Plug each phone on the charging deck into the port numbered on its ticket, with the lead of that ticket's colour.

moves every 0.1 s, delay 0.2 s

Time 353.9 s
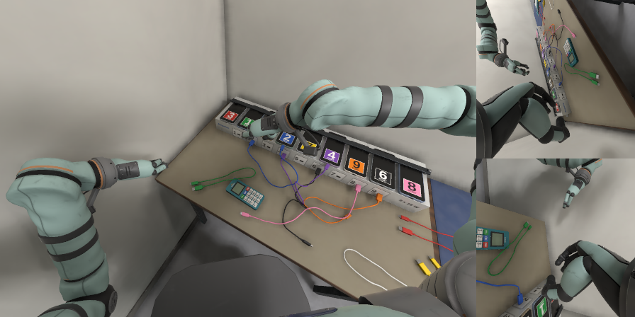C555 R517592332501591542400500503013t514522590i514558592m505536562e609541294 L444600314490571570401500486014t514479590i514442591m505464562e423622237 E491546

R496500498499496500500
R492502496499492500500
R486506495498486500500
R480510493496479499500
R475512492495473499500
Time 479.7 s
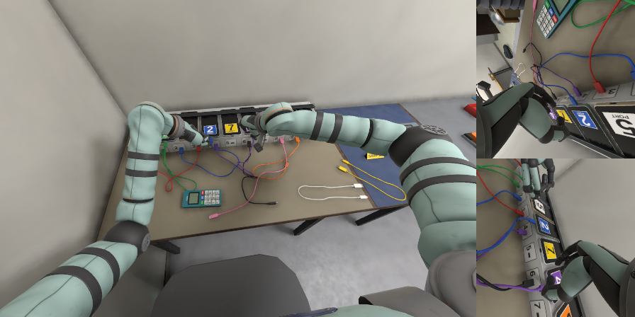C555 R516615358508597525432487572014t514521591i514558592m505537562e596566301 L471610355516553583422455544012t514478591i514443592m505463562e438609268 E491546

R553501479496511500500
R553500478497511500500
R553500479497512500500
R553501479497512500500
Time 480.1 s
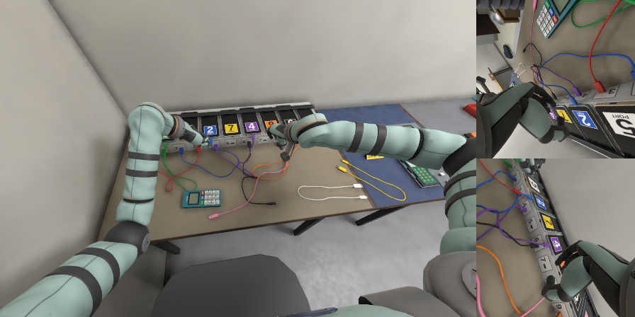C555 R539617349511598519445490583014t514521591i514558592m505537562e612560289 L471611355516553583422455544012t514478591i514443592m505463562e438609268 E491546

R553500479497511500500
R553500479497511500500
R553500479497512501500
R553500479497512501500
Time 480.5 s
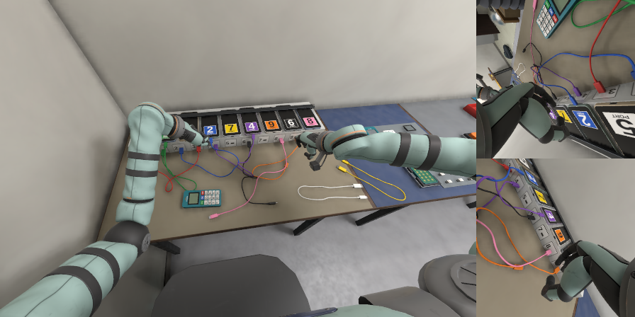C555 R563617340513598513461493592014t514521591i514558592m505537562e624550274 L470611355516553583422455544012t514478591i514443592m505463562e438609268 E491546

R552500479498511501500
R552500479498511501500
R552500479497511501500
R551501480498511501500
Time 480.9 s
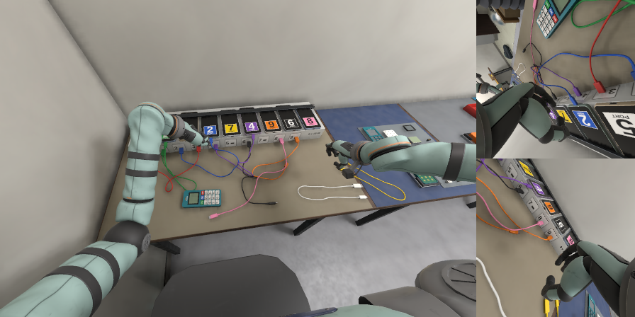C555 R586618331512599508477495597014t514521591i514558592m505537562e629536259 L470611355516553583422455544012t514478591i514443592m505463562e438609268 E491546

R548502481498510500500
R539506484498508500500
R529511487499507501500
R518516491
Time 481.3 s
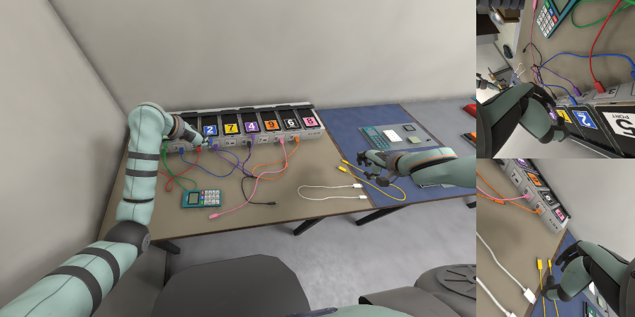C555 R608619322511599502493499600014t514521591i514558592m505537562e627523251 L470611355515553583422455544012t514478591i514443592m505463562e438609268 E491546

R508520495499502500500
R502520498
R500518499
R499512499
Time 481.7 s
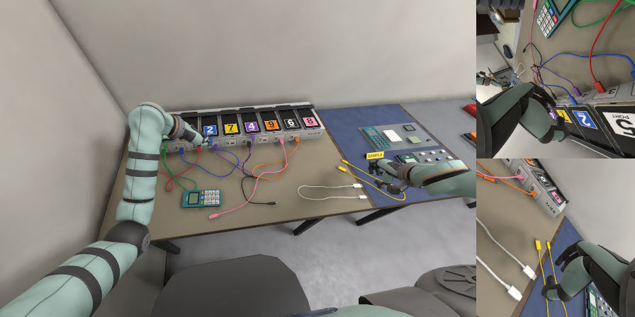C555 R617626318510600500500500600014t514521591i514558592m505537562e628525251 L470611355515553583422454544012t514478591i514443592m505463562e438609268 E491546

R498507498
R499502498
hold
hold
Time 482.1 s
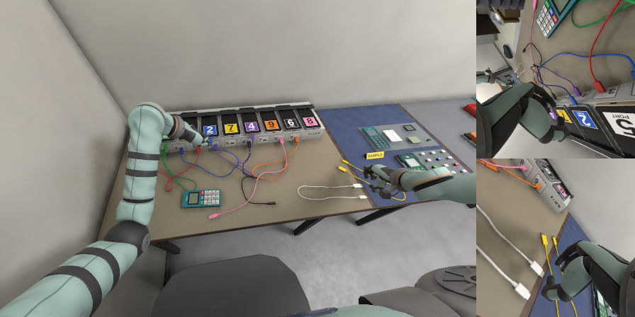C555 R617633318510599500500500600014t514521591i514558592m505537562e629531253 L470611355515553583422454544012t514478591i514443592m505463562e438609268 E491546

R497502500t500501500i500499500
R495506501
R492510503
R491514504
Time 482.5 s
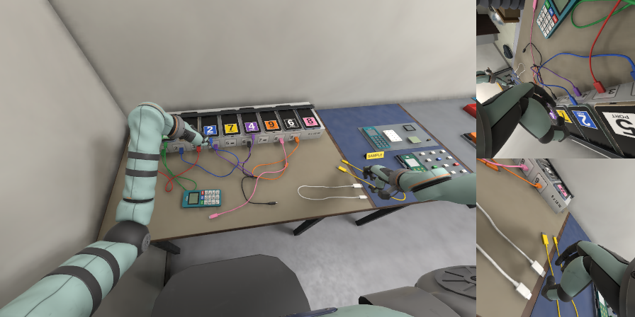C555 R617634318510599500500500600014t514521591i514558592m505537562e630532254 L470611355515553583422454544012t514478591i514443592m505463562e438609268 E491546

R493514502
R495511500
R497509499e499508508
R499508499e499507507
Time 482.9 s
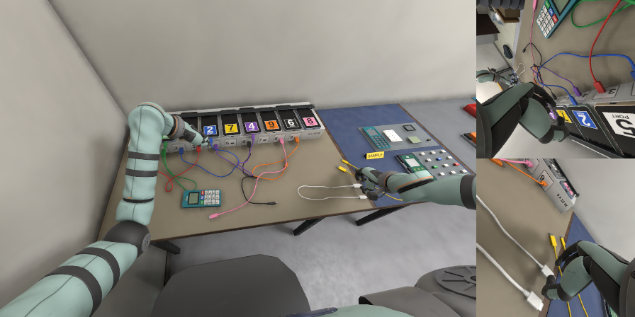C555 R614640320510599500500500600013t514522591i514557592m505537562e630538256 L470611355515554583422455544012t514478591i514443592m505463562e438609268 E491546

R499505500e500508503
R499503499
Ri500501500
R499502498500499500500i500501501
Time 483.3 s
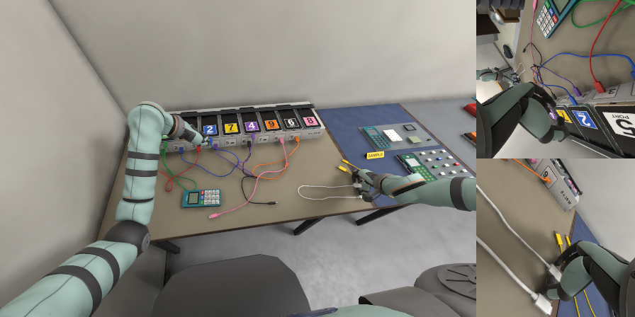C555 R614643320510599500500500600012t514522591i514556591m505537562e630541258 L470610355515553583422455544012t514478591i514443592m505463562e438609268 E491546

Rt500499500i500501501
hold
Rt500502500i500499501 Lt500503500i500497500
Rt500504500i500496501 Lt500504500i500496500
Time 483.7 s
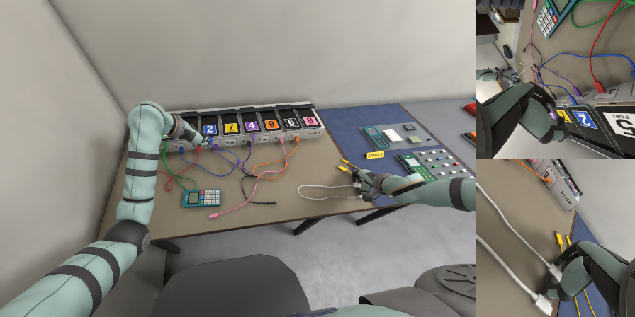C555 R614643321510599500500500600012t514522590i514557590m505537562e630541258 L470610355515553583422454544012t514478591i514443592m505463562e438609268 E491546

hold
Rt500504500
Ri500496501
hold
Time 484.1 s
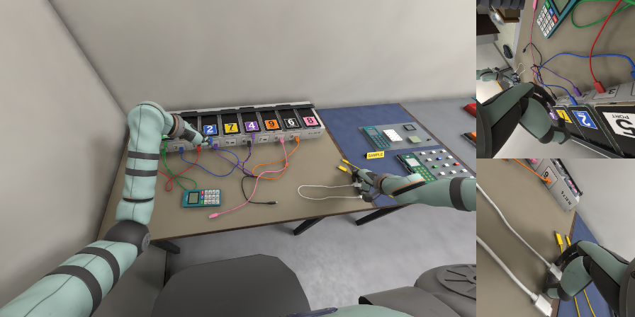C555 R614643321510599500500500600009t514524590i515555591m506537562e630541258 L470610355515553583422455544017t514481590i514440592m505463562e438609268 E491546

Rt500497500i500496501
hold
Ri500496501
Ri500496501
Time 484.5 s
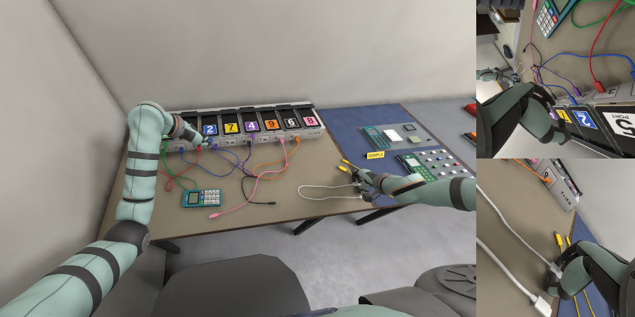C555 R614643321510599501500499600007t514526590i515554591m506537562e630541258 L470610355515553583422455544018t514482591i514439592m505463562e438609268 E491546

Ri500496501
Ri500495500
hold
hold
Ri500496501
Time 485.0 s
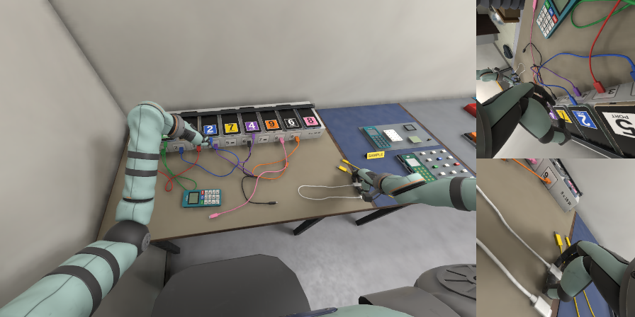C555 R614643321510599501500499600009t514523590i515552591m506537562e631541258 L470610355515553583422455544018t514482591i514439592m505463562e438609268 E491546

hold
hold
hold
Rt500503499i500498499
Rt501506498i501495498m500500497
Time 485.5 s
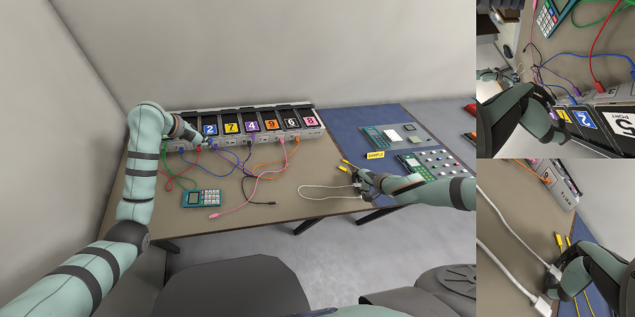C555 R614643321510599501499500600008t514523590i515550591m506537562e631541258 L471610355515553583422455544018t514482591i514439592m505463562e438609268 E491546

Rt501508498i501493497
R500500497 L501498495499498499500
R500498497m500500497 L502499491497495498500e495502495
R500493497i501492497 L504499485495492497500e490505492
R500487497t501507497i502491496m500500497 L506499479494489495500e489507488
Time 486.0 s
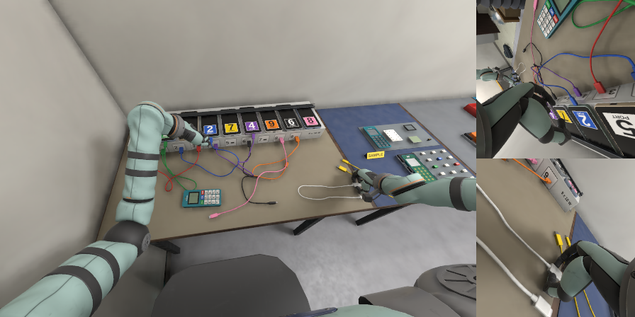C555 R614643321510599500499500600006t514525590i515550591m506537560e630541258 L471610354515554583422455543018t514482591i514439592m505463562e438610268 E491546

R499478498m500500497 L508501473493486492500e488510484
R499470499 L510501471493484491500e486509483
R496465500500499500500 L514503474493483490500e488508484
R493463501500497500500t500507497m500500498 L518505480494483488500e492507487
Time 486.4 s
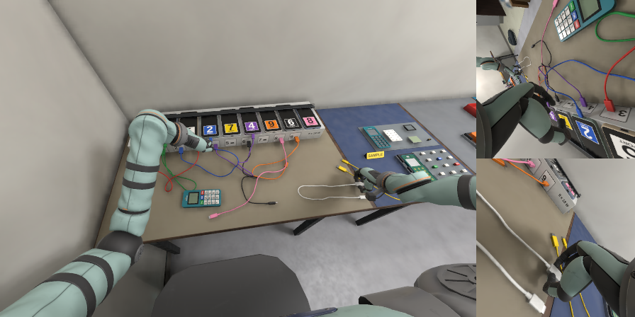C555 R614639320510599500500500600005t515525590i516549592m506537556e630536256 L473611346505560580412465533018t514482591i514439592m505463562e433613262 E491546

R484467503500493500500 L523507486495484488500e498506489
R473474507500488500500 L527509491497484488500e503505491
R462481511500483500500 L528510496498485488500e504504493
R453489513500479500500 L525512500499486489500e504503496
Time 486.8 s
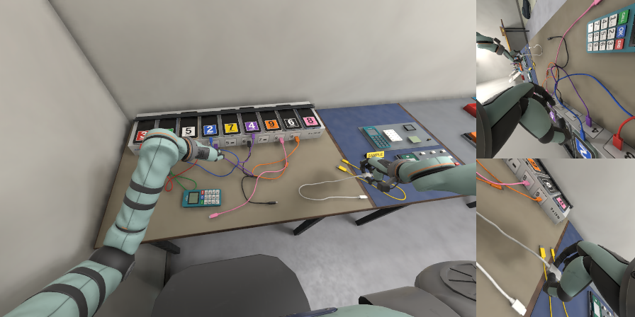C555 R610624321510599501494500600005t515525590i516549592m506537554e629527252 L481614337496567574402482511018t514482591i514439592m505463562e430616256 E491546

R449492514500477500500 L520515506500489492500e502500501
R447493514500477500500 L514518512501493495500e499497505
R446494514500477500500 L507517516501497497500e493493511
R446494514500476500500 L502516516e490491514
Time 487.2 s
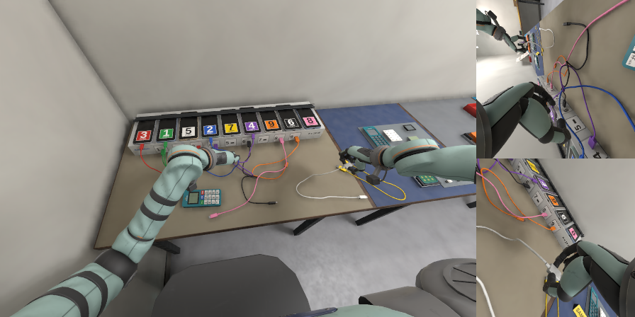C555 R591619327510599503465500594005t515525590i516549592m506537554e629530256 L492620337491570571401497490018t514482591i514439592m505463562e431618255 E491546

R447494514500476501500 L499512513e491491513
R447494514501476501500 L499506509e493493510
R447494513501476500500 L499502503500500500500e496496506
R447493513500476500500
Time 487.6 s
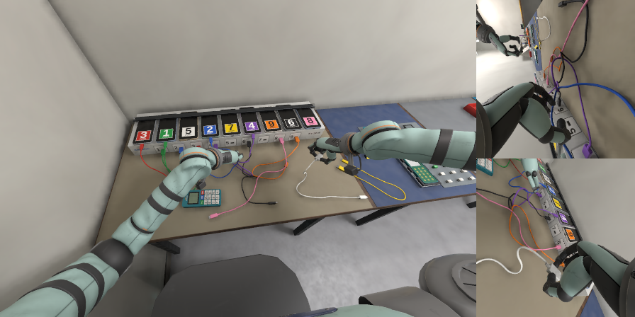C555 R568617334508599506435501576005t515525590i516549592m506537554e627541268 L494627344490570571401500487018t514482591i514439592m505463562e428614259 E491546

R447493514500476500500 L499499499
R447494514501477500500
R447494514501477501500
R447493514500476501500 L499498499
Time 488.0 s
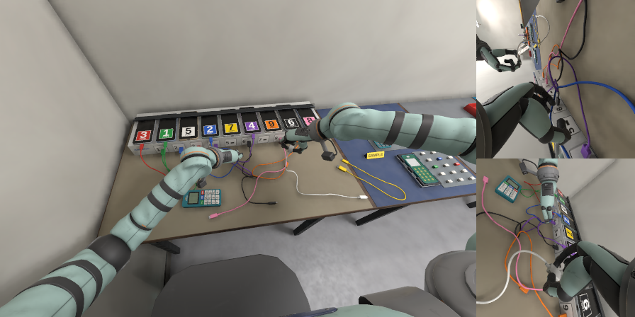C555 R545614341506599509412501547005t515525590i516549592m506537554e618549284 L494628345490570571401500487018t514482591i514439592m505463562e427613260 E491546

R447493514500476500500
R448495514501478500500
R454499511501481500500
R462504509501485500500
